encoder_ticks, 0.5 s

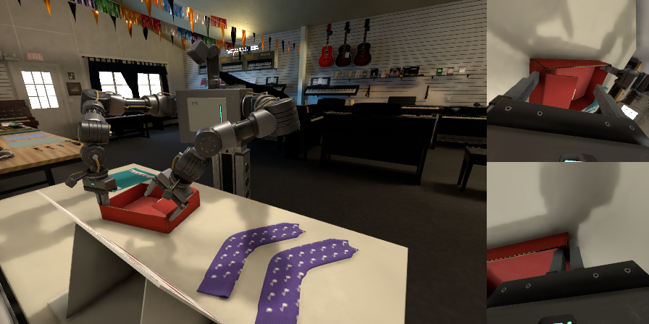R joints 97 17 -118 78 -66 12 -30, 596 -186 841, 1 0 -100, 4 -100 0, 9. L joints 91 31 -105 90 -37 19 -22, 583 76 897, 3 -66 -75, 3 -75 66, 105. Torso joints 689. Base. Camera 1098 591 1254, -88 -37 -30, -38 92 -2
3157,2239,711,2939,1293,2182,1708,9,3086,2401,848,3075,1623,2262,1802,105,689,0,0,2048

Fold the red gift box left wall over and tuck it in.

3149,2235,707,2928,1297,2186,1702,0,3050,2441,864,3069,1670,2298,1770,85,689,0,0,2048
